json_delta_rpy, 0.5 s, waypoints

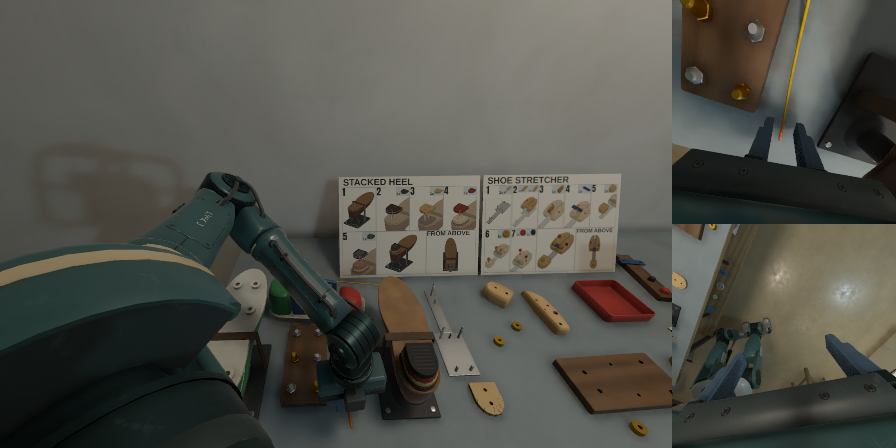R 268 -399 400, 0 0 -100, 0 -100 0, 110. L 272 193 27, 0 0 -100, 78 -62 0, 28. Base. Head 43 34. Camera 94 60 587, 60 56 -56, 68 -73 0

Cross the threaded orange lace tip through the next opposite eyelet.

{"right": {"position": {"x": 0.0, "y": 0.2, "z": 0.1}}, "left": {"position": {"x": 0.3, "y": 1.9, "z": -15.6}, "rotation": {"roll": 0.0, "pitch": 0.0, "yaw": 0.9}, "grip": 0.00}}
